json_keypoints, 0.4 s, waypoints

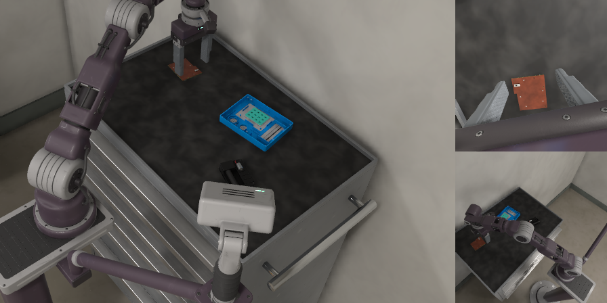R 608 185 58, 1 0 -100, -100 0 -1, 77. Camera -183 -699 1061, 49 45 -75, 74 -67 9
{"arm": {"points": [607.7, 184.8, 177.6, 657.0, 185.3, 57.9, 559.9, 185.4, 57.3]}}

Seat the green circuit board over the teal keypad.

{"arm": {"points": [604.7, 196.6, 176.5, 655.2, 216.2, 56.6, 554.4, 177.1, 56.4]}}
